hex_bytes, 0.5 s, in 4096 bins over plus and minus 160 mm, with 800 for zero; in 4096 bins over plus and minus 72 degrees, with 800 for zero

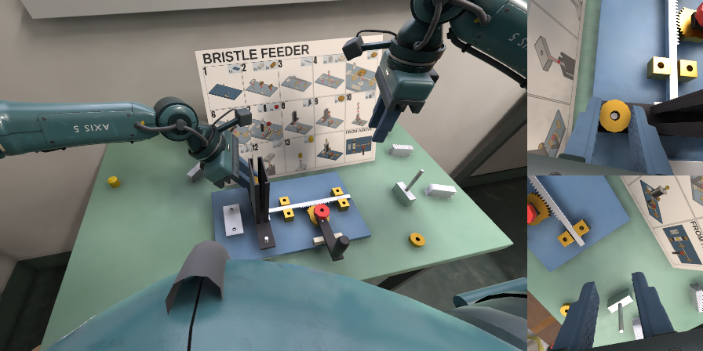R 216 276 348, 0 100 0, 14 0 99, 32. L -25 396 320, 57 82 5, 8 0 -100, 26. Base. Head -12 50. Camera 1257, 0 77 64, 100 0 0

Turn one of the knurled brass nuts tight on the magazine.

800800800800800800B4D8007FC7FF5F1806B08AB5800800800800800
